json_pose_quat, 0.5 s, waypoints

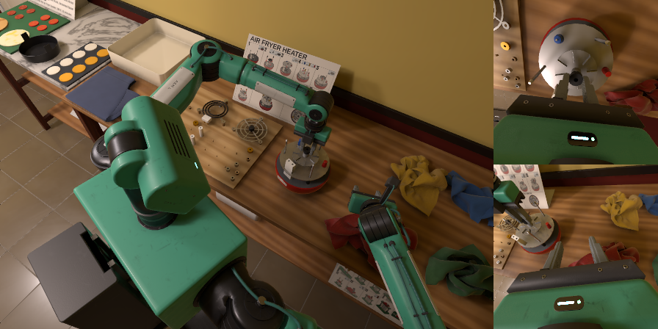R 567 -216 1101, 69 42 -59, 52 -85 0, 52. L 617 40 1021, 0 1 -100, 32 -95 -1, 26. Base. Camera -10 -323 1887, 40 43 -81, 74 -67 1
{"right": {"position": [0.567, -0.216, 1.101], "rotation": [0.123, -0.858, -0.241, -0.437], "gripper": 0.052}, "left": {"position": [0.617, 0.040, 1.021], "rotation": [0.005, -0.987, -0.161, 0.000], "gripper": 0.026}, "base": [0.000, 0.000, 0.000]}

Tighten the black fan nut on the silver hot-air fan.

{"right": {"rotation": [0.122, -0.858, -0.242, -0.436]}, "left": {"rotation": [0.005, -0.928, 0.373, 0.000], "gripper": 0.000}}
